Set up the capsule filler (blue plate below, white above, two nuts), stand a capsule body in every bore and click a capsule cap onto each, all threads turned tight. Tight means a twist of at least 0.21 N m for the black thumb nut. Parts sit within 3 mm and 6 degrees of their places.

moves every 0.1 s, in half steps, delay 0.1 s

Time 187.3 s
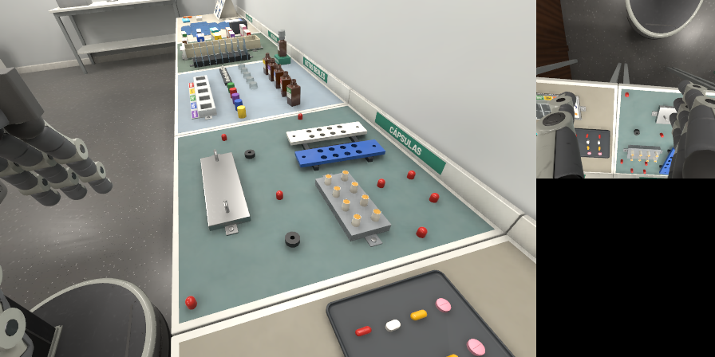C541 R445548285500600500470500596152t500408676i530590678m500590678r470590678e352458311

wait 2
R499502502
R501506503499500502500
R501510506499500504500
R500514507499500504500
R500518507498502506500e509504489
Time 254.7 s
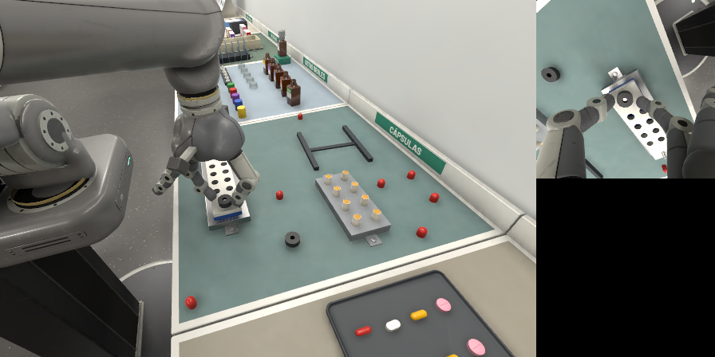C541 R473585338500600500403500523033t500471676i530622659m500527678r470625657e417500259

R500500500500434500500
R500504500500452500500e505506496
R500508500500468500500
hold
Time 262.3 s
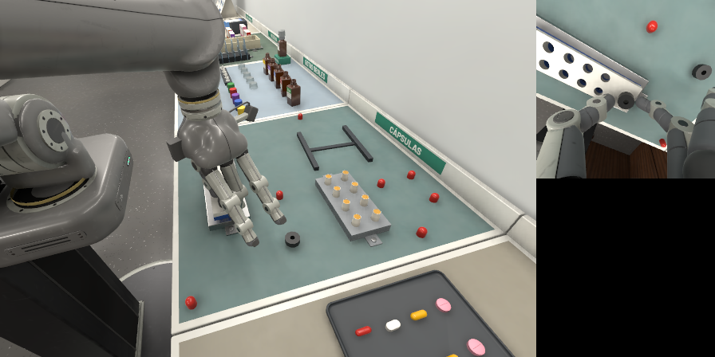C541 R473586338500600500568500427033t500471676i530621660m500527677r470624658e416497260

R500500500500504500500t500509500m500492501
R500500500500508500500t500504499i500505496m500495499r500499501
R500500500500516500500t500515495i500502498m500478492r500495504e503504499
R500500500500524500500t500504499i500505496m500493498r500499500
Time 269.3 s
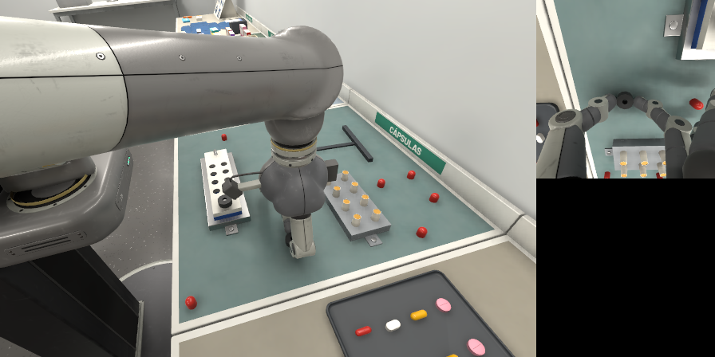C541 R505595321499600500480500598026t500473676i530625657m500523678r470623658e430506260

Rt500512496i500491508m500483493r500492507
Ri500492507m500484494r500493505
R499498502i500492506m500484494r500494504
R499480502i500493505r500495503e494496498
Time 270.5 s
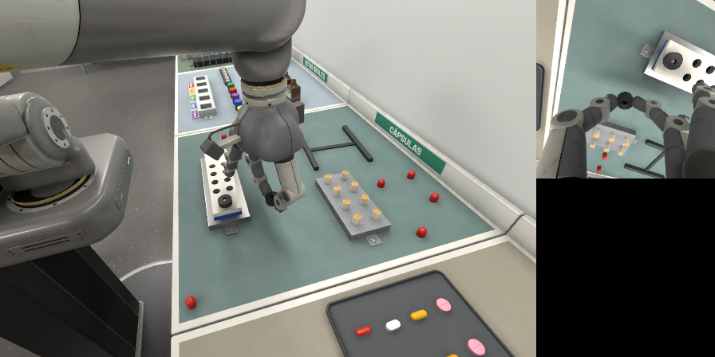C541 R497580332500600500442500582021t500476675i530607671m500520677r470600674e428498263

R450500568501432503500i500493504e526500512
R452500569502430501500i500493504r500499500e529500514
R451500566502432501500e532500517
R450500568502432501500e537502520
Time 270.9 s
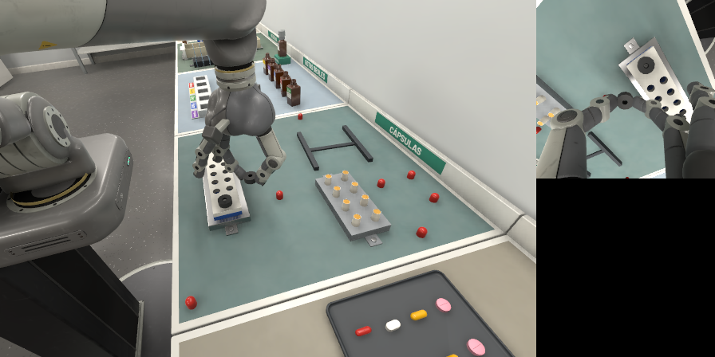C541 R484580350500600500406500533021t500476675i530600674m500520677r470595676e433498266

R452500569502432501500e541502525
R450500568502432501500e544500532
R451500566502430501500e546500535
R453500567502432501500e548500539
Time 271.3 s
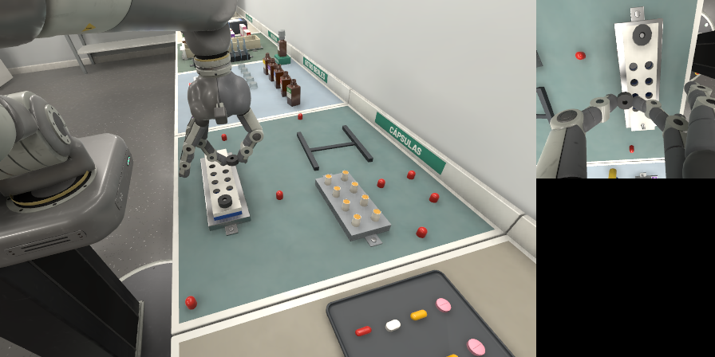C541 R473580365500600500402500480021t500476675i530598675m500520677r470595676e442497272

R451500566502434501500e551500546
R459504554500444500500e544500542
R471506541502458501500
R484506523502476501500
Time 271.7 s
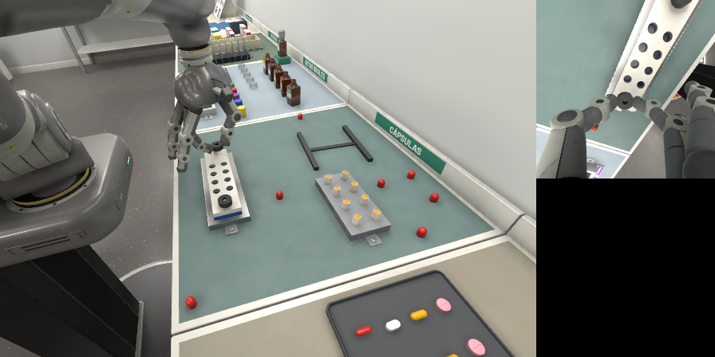C541 R463581379500600499423500436021t500476675i530598675m500520677r470595676e453496282

R494502508
hold
R499500497502500501500
R501500498
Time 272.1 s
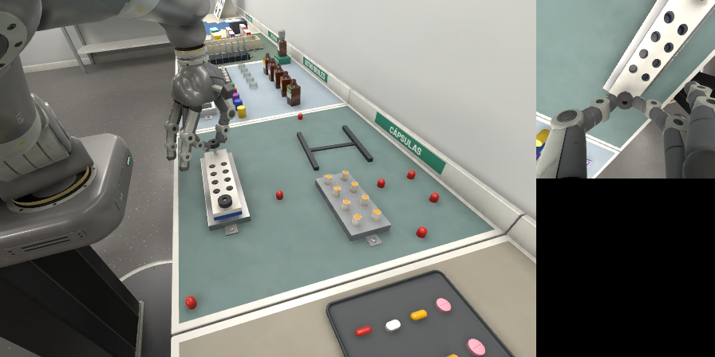C541 R461581382500600500431500428021t500476675i530598675m500520677r470595676e456496285

hold
hold
R499502502
R497506501
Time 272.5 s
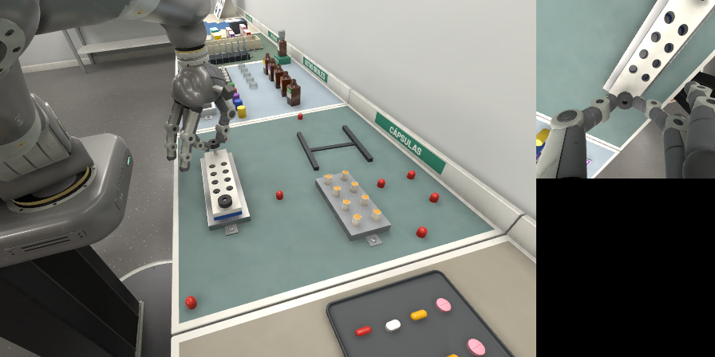C541 R461581382500600500431500428021t500476675i530598675m500520677r470595676e456497284

R499508502
R500510500
R500510500
R500510500
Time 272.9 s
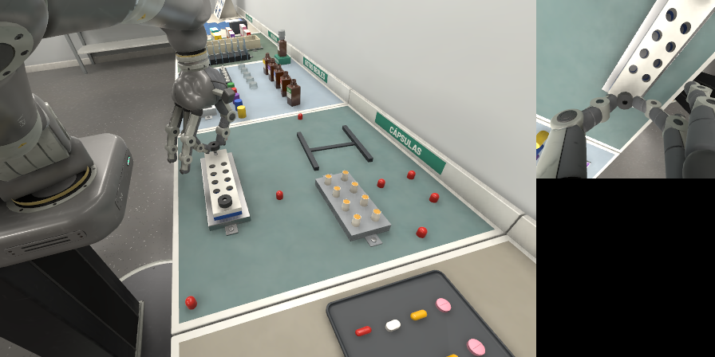C541 R461583382500600500431500428021t500476675i530598675m500520677r470595676e456497285

R500510500
R500508500
R500506500
hold
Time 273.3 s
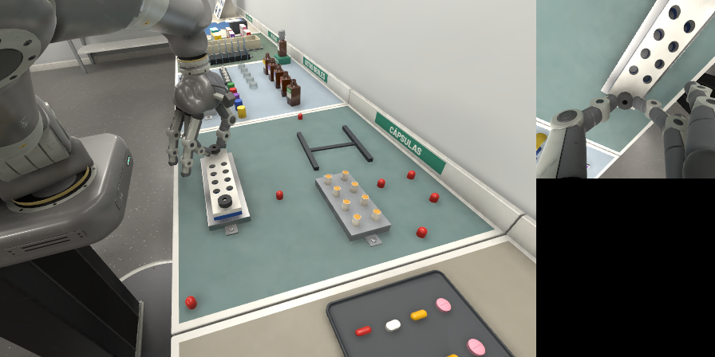C541 R461585382500600500431500428021t500476675i530598675m500520677r470595676e457498285

hold
R502500501500516500500t500512496i500499500m500483494
R501500503500536500500t500513496m500481493
R501500503500562500500i500499500e501498503
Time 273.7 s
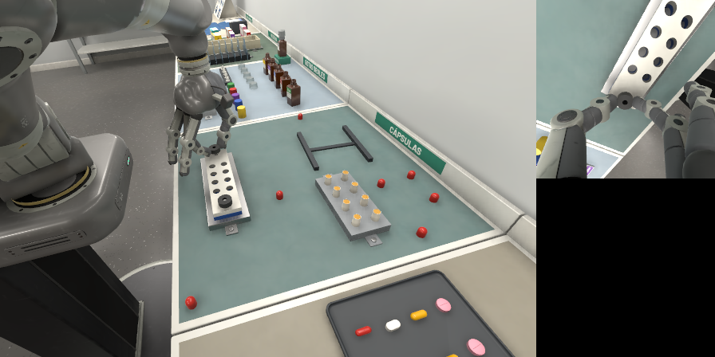C541 R460585382500600500427500431020t500476675i530597676m500520677r470595676e457498285

R502500501500584500500i500498501
R500500500500592500500e496494502
R500500500500592500500e488482504
R500502500500592500500e475462512
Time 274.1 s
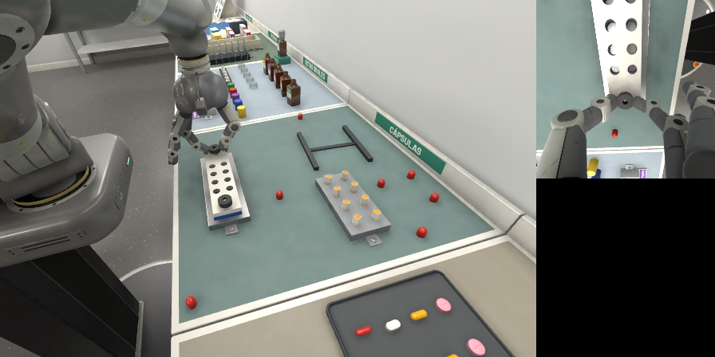C541 R461585383500600500400500492020t500477675i530595676m500520678r470595676e456496286

R500502500500594500500
R500500500500594500500
R498500499500594500500
R498502499500596500500e489486505
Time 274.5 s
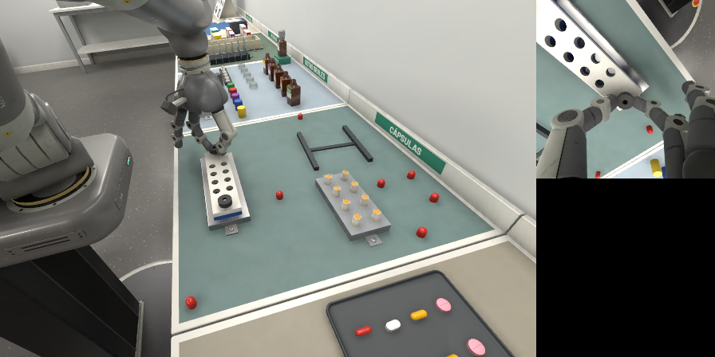C541 R461585383500600500420500560020t500476675i530595677m500520678r470595676e452490288

R498502499500598500500
R498500499500598500500
R497502501500596500500e487486506
R498502499502596501500
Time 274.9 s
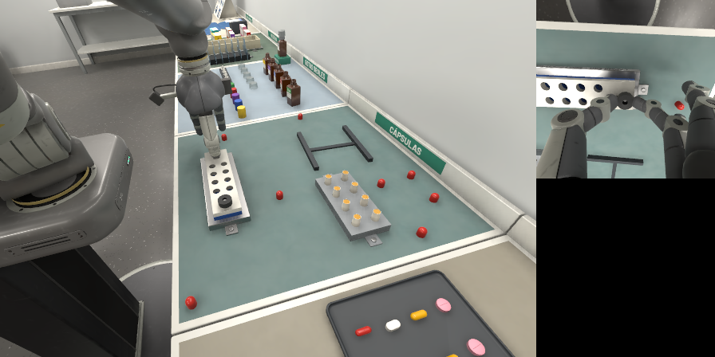C541 R461585383500600500483500599020t500476676i530595677m500520677r470595676e449485290

R498500499502598501500
R497502501500598500500e485478512
R497502501500596500500
R497500501500596500500
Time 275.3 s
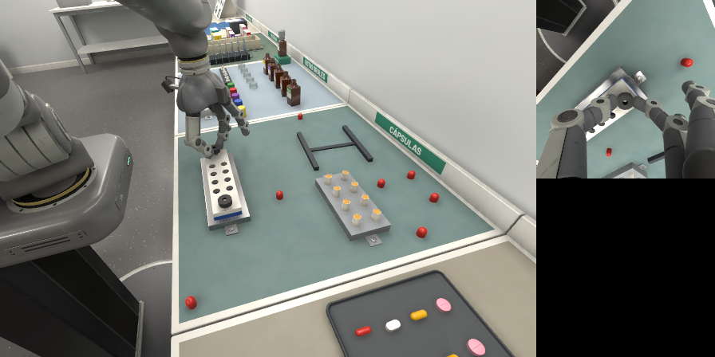C541 R461586383500600500556500583020t500476676i530595677m500520678r470595676e445481292

R497502501500598500500
R497502501502598501500e478478514
R497500501502598501500
R496502502500598500500
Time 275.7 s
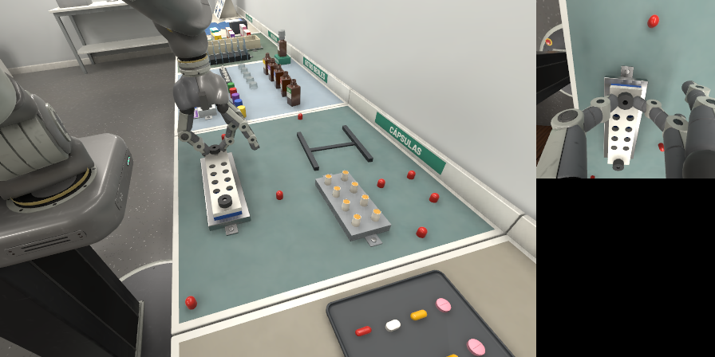C541 R461586382500600500595500531020t500477675i530595677m500520678r470595676e440475295

R498502503500600500500e472470527
R498500503502604501500
R499500502502606501500
R499502502500606500500
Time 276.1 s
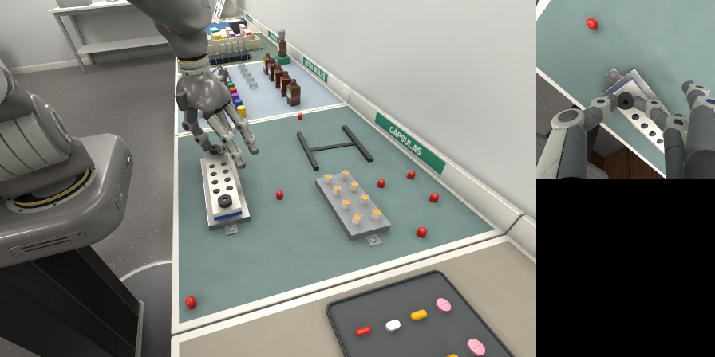C541 R461586382500600500584500446020t500477675i530595677m500521678r470595676e433468301

R499502502500608500500e458466542
R499500502500608500500
R499502502500604500500
R499502502501584498500e465478539
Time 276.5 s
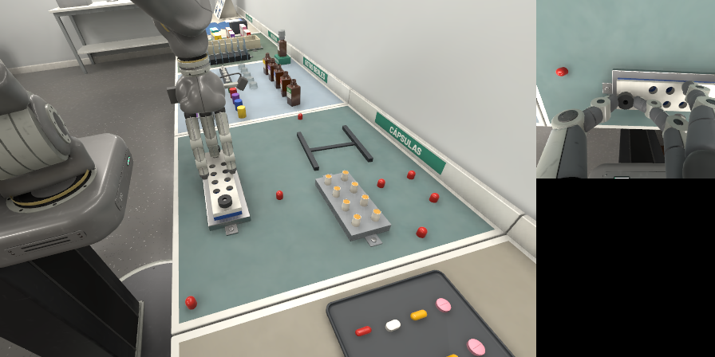C541 R461586382500600500526500403020t500477675i530595677m500520678r470595676e423460311

R501500503501560498500
R500502500502548501500
R499502502500544500500
R500500500500530500500
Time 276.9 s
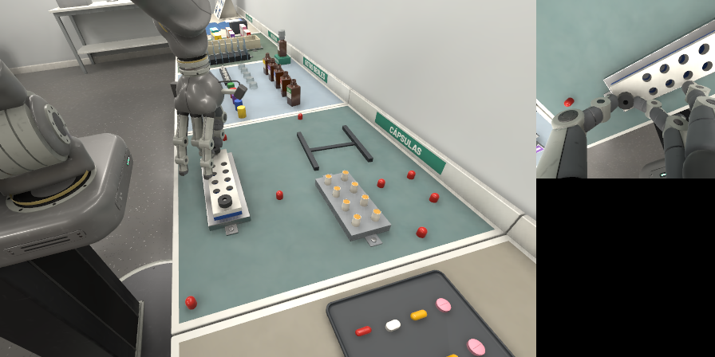C541 R461586383500600500469500405020t500477675i530595677m500521678r470595676e416456318

hold
hold
R499500502500492500500t500510496m500483493
R499500502500482500500t500504499m500493498
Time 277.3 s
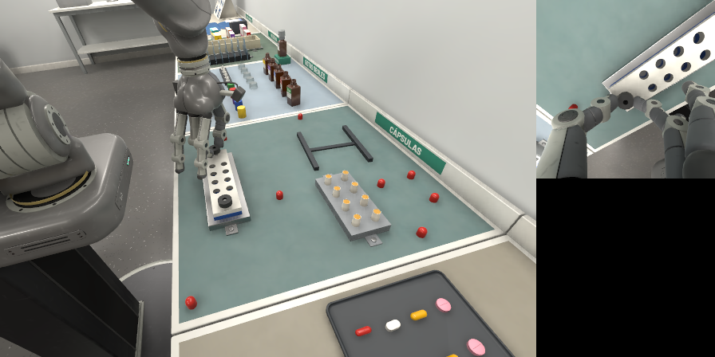C541 R461586383500600500460500408020t500477675i530595677m500520678r470595676e415455320

R500498500500472500500t500499500m500501500
R500494500500460500500t500498500m500501500
R500494500500432500500t500497500m500503500e532522456
R500498500500406500500t500496500m500503500
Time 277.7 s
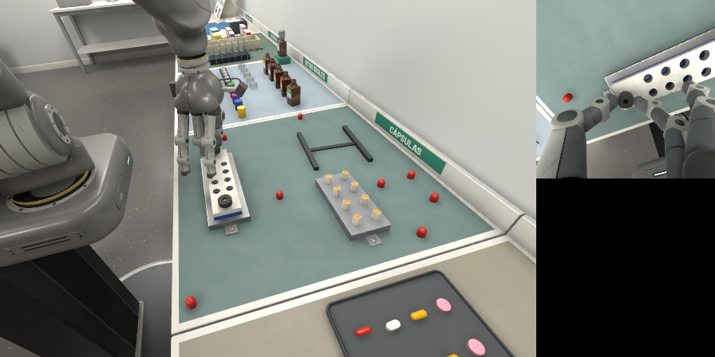C541 R460585383500600499487499401024t500475676i530595677m500523678r470595676e417457317

R500500500502396501500t500495500i500512493m500504500r500512494
R499498502500394500500t500497500i500517491m500504500r500520489
R500498500500394500500i500523485m500502500r500520488
R500498500500394500500i500516489r500516489e547538459
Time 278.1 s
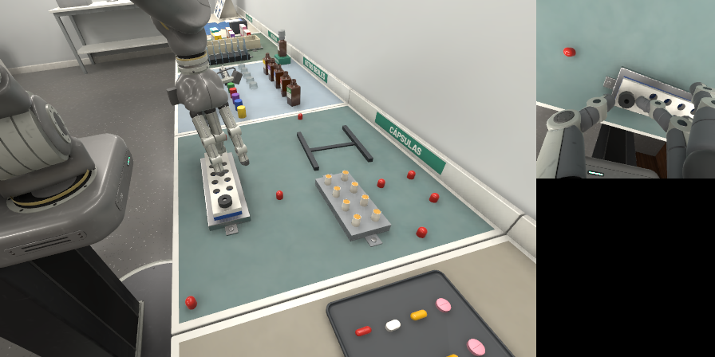C541 R460585383500600500555500416032t500471676i530604672m500527678r470605671e427464306

R500500500500394500500i500512490r500512491
R500500500500396500500i500507494
R500500500498400499500i500505496r500504496
R500500500498400499500e533532479
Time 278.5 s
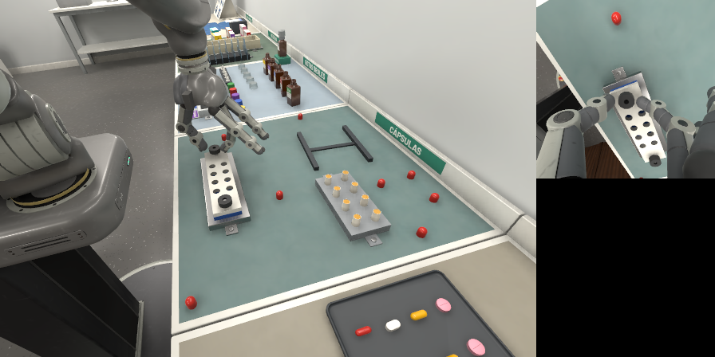C541 R461584383500600501600500493033t500471676i530622659m500528678r470624658e436472297

R500500500499400502500r500502498
R501500498499402502500r500503497
R500500500500404500500r500503497
R500500500500404500500r500505496
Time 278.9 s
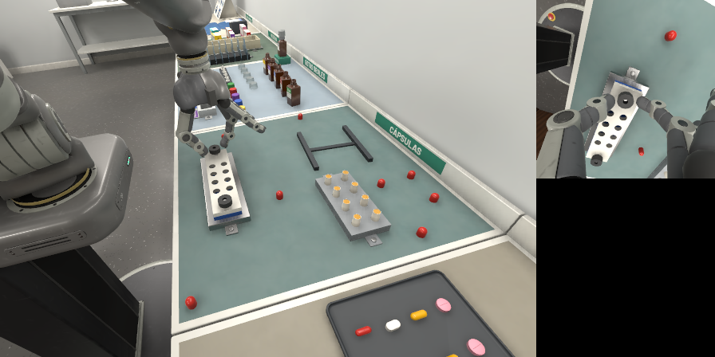C541 R461584383500600500576500565033t500471676i530625657m500528678r470621660e443478293

R500500500500404500500r500505496e523526487
R500500500500402500500
R500500500498402499500
R500500500498402499500e516518494
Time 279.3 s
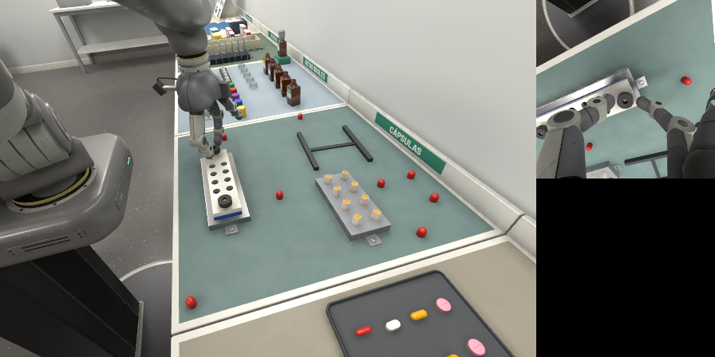C541 R461584383500600501511500599033t500471676i530625657m500528678r470624657e447484290

R500500500500404500500
R500500500500404500500
R500500500500402500500e515518496
R499500502500404500500
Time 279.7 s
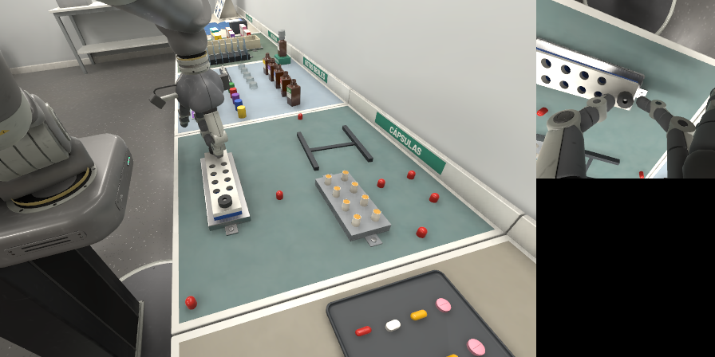C541 R461584383500600500447500585033t500471676i530625657m500528678r470625657e450488288

R500500500500408500500
R500500500498408499500e513514499
R500500500498408499500
R500500500500410500500
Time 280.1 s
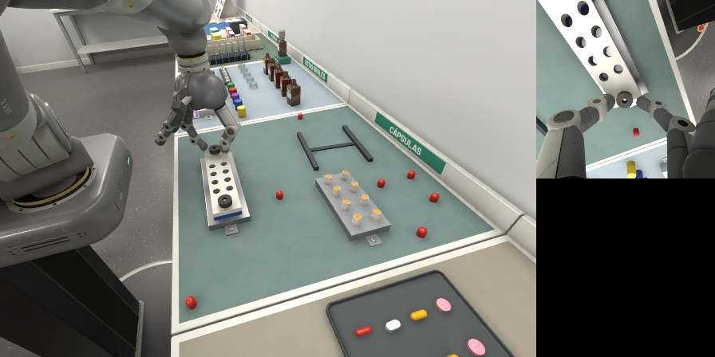C541 R460584383500600500402500518033t500471676i530625657m500528678r470625657e453492287

R500498500500416500500
R500500500500424500500
R500500500500436500500e508510498
R500502500500448500500
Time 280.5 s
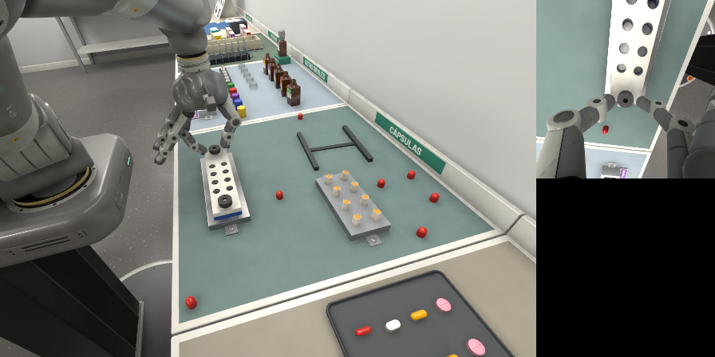C541 R461584383500600500410500457033t500471676i530625657m500528678r470625657e454494286

R500506500500460500500
R500508500500472500500
hold
R500500500500498500500
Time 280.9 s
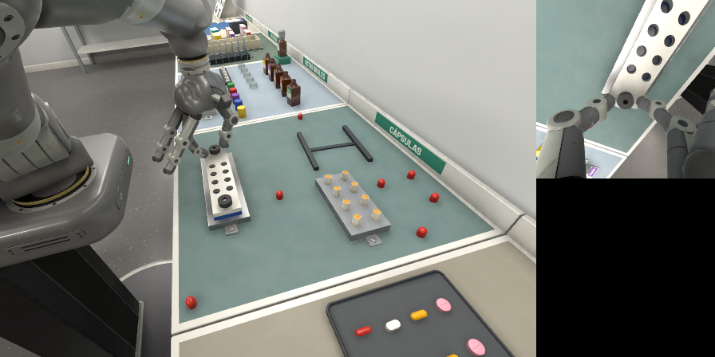C541 R461586383500600500425500434033t500471676i530625657m500528678r470625657e456495286

hold
hold
R500500500500508500500t500506500m500494500
R500500500500518500500t500502500m500498500
R500500500500534500500t500504499i500498501m500493498r500498502
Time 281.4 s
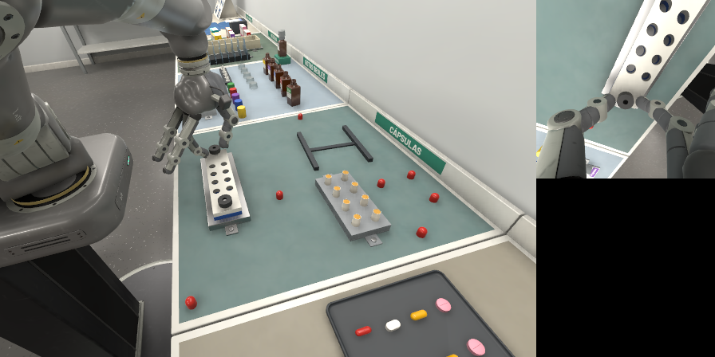C541 R461586383500600500422500437029t500473676i530625657m500525678r470625657e456495286

R500500500500550500500t500503500i500500499m500496500r500499500e499498502
R500500500500570500500t500505500i500501499m500495500
R500500500500586500500t500499500m500501500e496494502
R500500500500592500500t500504498i500498502m500492497r500502498
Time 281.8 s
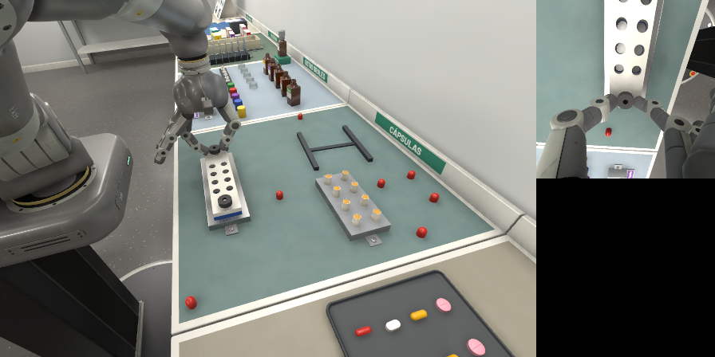C541 R461585383500600500402500478023t500475676i530625657m500522678r470620661e455494287

R500500500500592500500t500509497i500493506m500485494r500499500
R498500499500592500500t500513495i500493506m500480492r500496503e493492503
R498500499500592500500i500492506r500494505
R501500498500594500500t500513495i500492506m500482493r500496503
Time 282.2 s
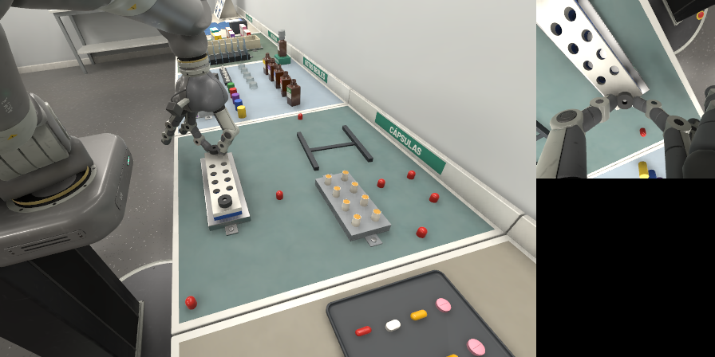C541 R461586383500600500408500540021t500475675i530620661m500520677r470615665e454492287

R498500499500594500500t500513496i500492506r500497502
R498500499500592500500i500492505r500497502e490490501
R498500499502594501500i500492505r500497502
R498500499502596501500i500492505r500497502
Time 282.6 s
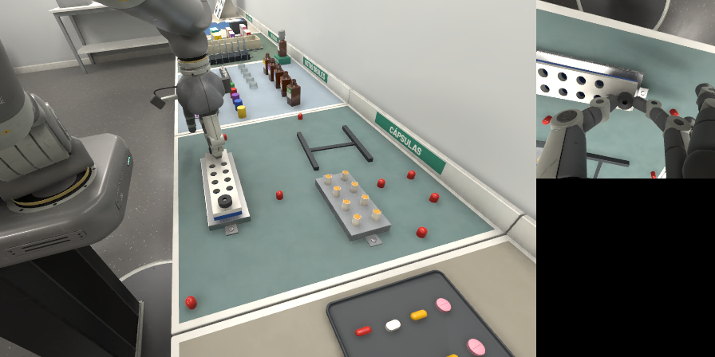C541 R461586383500600500466500594021t500476675i530609669m500520677r470609669e451489289

R498500499500596500500i500492505e488482507
R497500501500598500500i500492504r500498501
R497500501502598501500i500493503
R497500501500596500500
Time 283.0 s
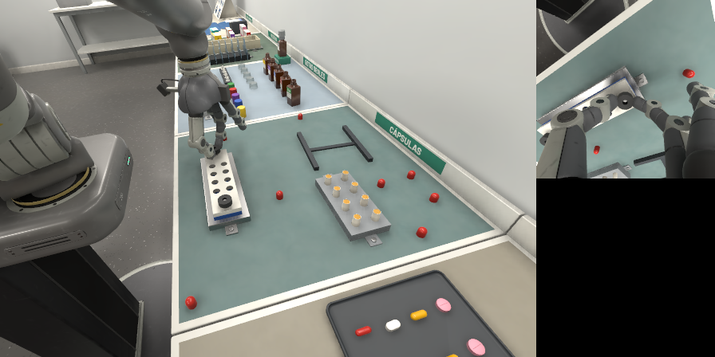C541 R461586383500600500540500591021t500476675i530599674m500520677r470606671e448485290

R497500501500596500500i500496502r500497502e483480511
R496500502502598501500
R497500501502598501500
R496500502500598500500m500481493r500499500e479474517
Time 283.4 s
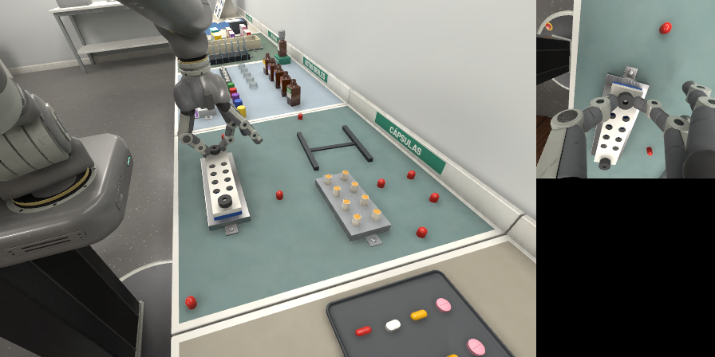C541 R461586382500600500588500547021t500477675i530595676m500521677r470604672e444480292

R498500503500598500500
R499500502502598501500
R498500503500600500500r500497501e471472522
R498500503500602500500
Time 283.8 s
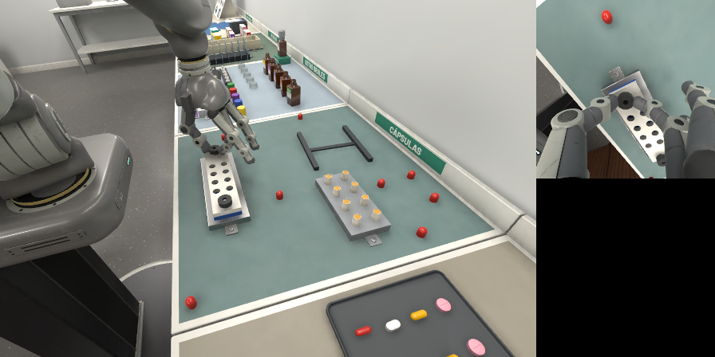C541 R461586382500600500596500473021t500477675i530594676m500521677r470603673e438473297

R499500502500602500500r500495502
R499502502501604498500t500511496r500495502e465466532
R501502503501606498500
R501500503502600501500
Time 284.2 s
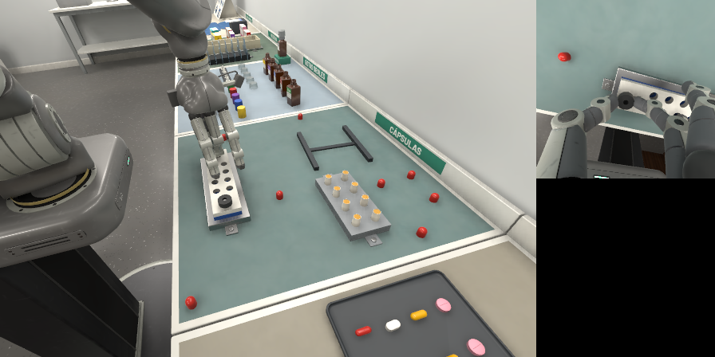C541 R460586382500600499548499412021t500477675i530594677m500521677r470598675e431466303

R501500503500592500500
R502502501500580500500
R500502500501564498500e458476542
R500502500501540498500e464480536
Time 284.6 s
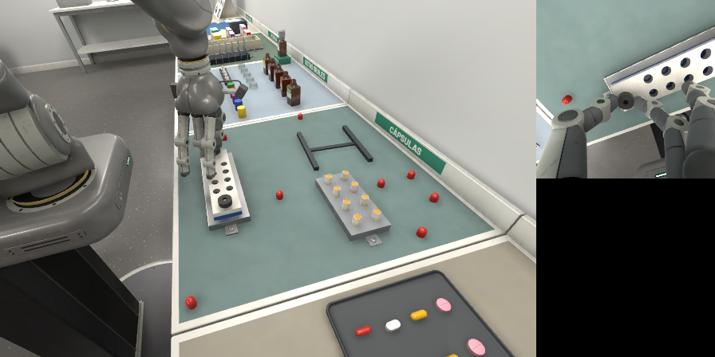C541 R460586383500600499479499402021t500477675i530594677m500521677r470596676e422459313

R500502500500516500500
hold
hold
R500500500500500500500
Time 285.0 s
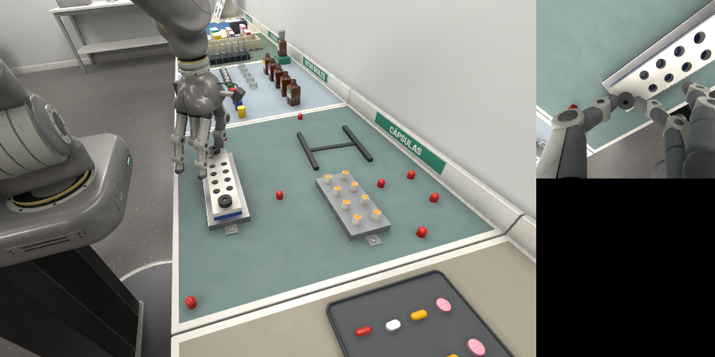C541 R461586383500600499460500408021t500477675i530594677m500521677r470596676e417457318

hold
hold
hold
R500500500500490500500t500509497m500484494
R500500500500482500500t500503499m500494498
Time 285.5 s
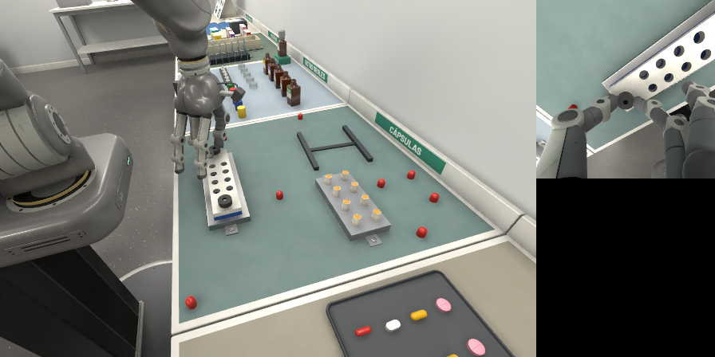C541 R460586383500600499460499408021t500477675i530594677m500521677r470596676e417457318

R500498500502474501500t500499500m500501500
R500496500502460501500t500498500m500502500
R500496500500432500500t500497500m500503500
R500496500500406500500t500496500m500503500
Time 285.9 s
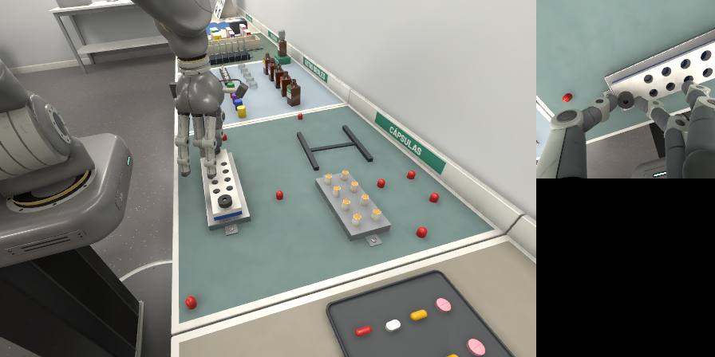C541 R460585383500600500488500401025t500475675i530594677m500523678r470596676e420458314

R502498501500396500500e549536448
R502498501500394500500
R500498500500396500500i500509496m500501500r500508496
R497500501500396500500t500499500i500517491m500501500r500518490
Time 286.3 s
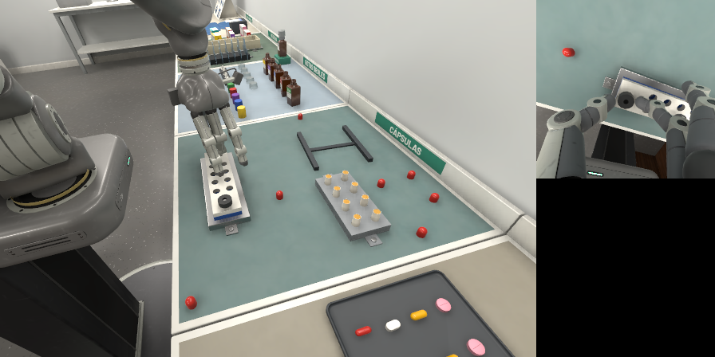C541 R461585383500600500555500416031t500472676i530594677m500526678r470596676e430466304

R498500499500398500500i500517490m500501500r500520488
R500498500500398500500t500499500i500516489m500501500r500518488e538534472
R500498500500400500500i500515489r500512491
R500500500500402500500i500512491r500508493
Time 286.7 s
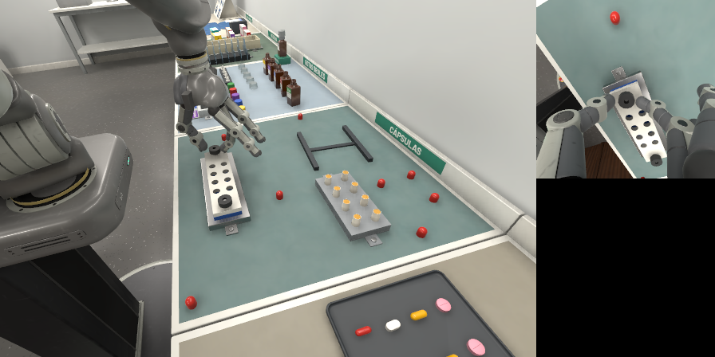C541 R460585383500600500598500482032t500471676i530612667m500527678r470616664e438473296

R500500500500404500500r500505496
R500500500500404500500e527530484
R500500500500404500500i500501499
R500500500498402499500
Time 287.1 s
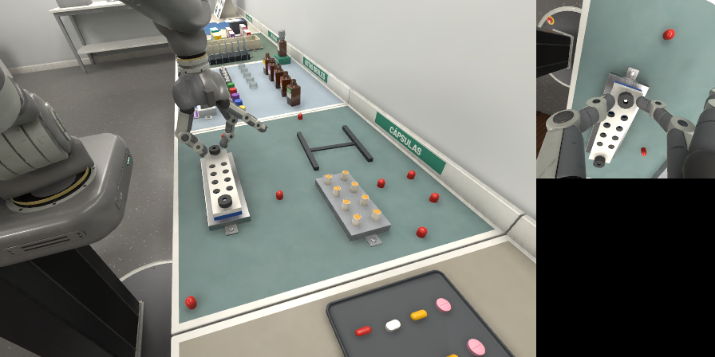C541 R461585383500600501578499562033t500471676i530624658m500527678r470625657e444480292

R500500500498402499500e522522493
R500500500500404500500
R501500498500404500500i500502498
R500500500498402499500e515520496
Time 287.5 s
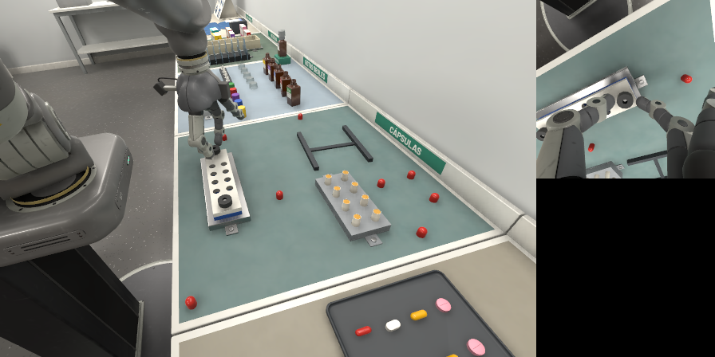C541 R461585383500600501514499599033t500471676i530623658m500527678r470625657e448485289

R499500502498402499500
R500500500500404500500
R500500500500404500500
R500500500500404500500e516518498
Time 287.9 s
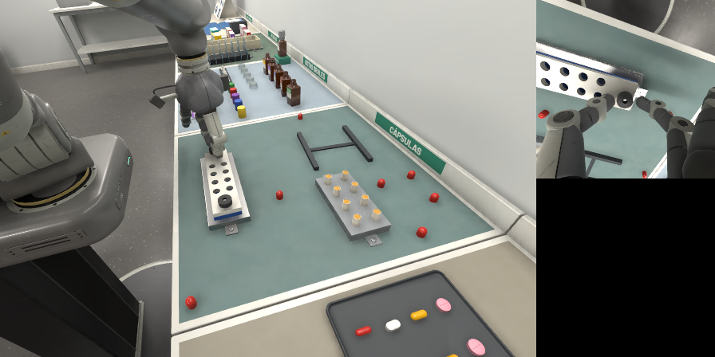C541 R460585383500600501442499582033t500471676i530623659m500527678r470625657e451489288

R500500500498406499500
R500500500500408500500
R500500500500408500500e508512498
R502500501498408499500
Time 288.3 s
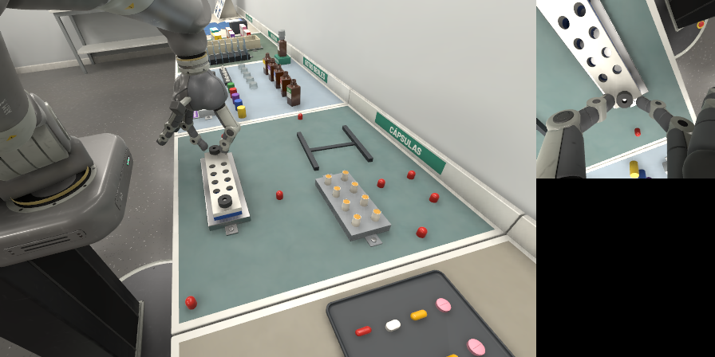C541 R460585383500600500405500530033t500471676i530623659m500527678r470625657e453492287

R500500500498410499500e510510499
R499500502500416500500
R500500500500426500500
R500500500500440500500
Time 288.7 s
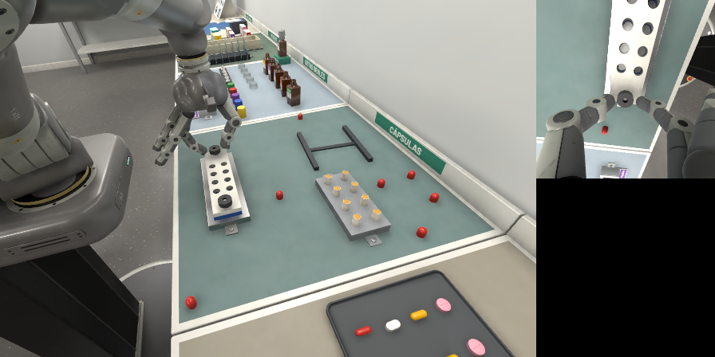C541 R460585383500600500407500462033t500471676i530623659m500527678r470625657e455495286

R500504500500454500500
R500508500500468500500
R500506500500484500500
Re504506501
